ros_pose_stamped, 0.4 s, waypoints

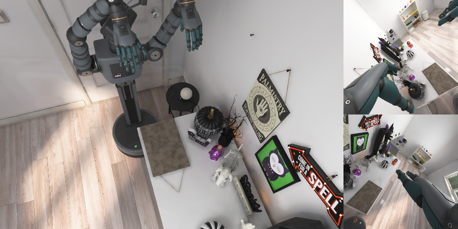R 262 47 1506, 0 0 -100, 100 0 0, 36, tips 67 96 79, 27 144 97, 4 151 104, -17 141 102, -37 118 91. L 244 296 1505, 0 0 -100, -100 0 0, 96, tips 15 12 123, 21 -106 124, 4 -106 125, -13 -107 122, -28 -104 102. Camera 984 -20 2317, -44 16 -89, 30 96 2
right_pose: {position: {x: 0.2617, y: 0.0471, z: 1.5061}, orientation: {x: -0.707, y: -0.707, z: 0.001, w: 0.001}}
right_gripper: {position: 0.0363}
right_thumb: {thumb_x: 0.0665, thumb_y: 0.0958, thumb_z: 0.0788}
right_index: {index_x: 0.0267, index_y: 0.1437, index_z: 0.0971}
right_middle: {middle_x: 0.0038, middle_y: 0.1506, middle_z: 0.1045}
right_ring: {ring_x: -0.0173, ring_y: 0.1409, ring_z: 0.1017}
right_little: {little_x: -0.0372, little_y: 0.1179, little_z: 0.0915}
left_pose: {position: {x: 0.2440, y: 0.2959, z: 1.5051}, orientation: {x: 0.707, y: -0.707, z: 0.000, w: 0.002}}
left_gripper: {position: 0.0960}
left_thumb: {thumb_x: 0.0150, thumb_y: 0.0120, thumb_z: 0.1231}
left_index: {index_x: 0.0211, index_y: -0.1056, index_z: 0.1242}
left_middle: {middle_x: 0.0040, middle_y: -0.1062, middle_z: 0.1253}
left_ring: {ring_x: -0.0126, ring_y: -0.1069, ring_z: 0.1215}
left_little: {little_x: -0.0282, little_y: -0.1044, little_z: 0.1022}

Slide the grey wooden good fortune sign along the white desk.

right_pose: {position: {x: 0.2617, y: 0.0468, z: 1.5062}, orientation: {x: -0.707, y: -0.707, z: 0.000, w: 0.001}}
right_gripper: {position: 0.0000}
right_thumb: {thumb_x: 0.0628, thumb_y: 0.0974, thumb_z: 0.0787}
right_index: {index_x: 0.0233, index_y: 0.0905, index_z: 0.1100}
right_middle: {middle_x: 0.0046, middle_y: 0.1041, middle_z: 0.1175}
right_ring: {ring_x: -0.0151, ring_y: 0.1080, ring_z: 0.1135}
right_little: {little_x: -0.0358, little_y: 0.0995, little_z: 0.0982}
left_pose: {position: {x: 0.2439, y: 0.2958, z: 1.5052}, orientation: {x: 0.707, y: -0.707, z: 0.000, w: 0.001}}
